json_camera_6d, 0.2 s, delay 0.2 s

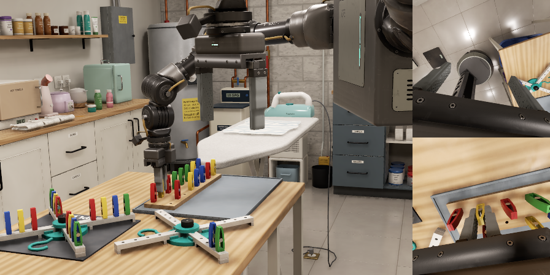R -131 144 1605, 3 98 17, 37 -17 91, 15. L 36 -31 819, 3 98 18, -58 -12 80, 110. Base. Camera 469, -3 -98 -17
{"right": {"position": [-0.131, 0.144, 1.605], "rotation": [-0.929, -0.036, 0.367, 0.368, -0.174, 0.914], "gripper": 0.015}, "left": {"position": [0.036, -0.031, 0.819], "rotation": [-0.812, 0.131, -0.569, -0.583, -0.124, 0.803], "gripper": 0.110}, "base": [0.000, 0.000, 0.000]}

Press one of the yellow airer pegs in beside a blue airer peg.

{"right": {"position": [-0.127, 0.090, 1.576], "rotation": [-0.916, -0.045, 0.399, 0.401, -0.172, 0.900], "gripper": 0.000}, "left": {"position": [0.036, -0.031, 0.819], "rotation": [-0.812, 0.131, -0.569, -0.583, -0.124, 0.803], "gripper": 0.110}, "base": [0.000, 0.000, 0.000]}
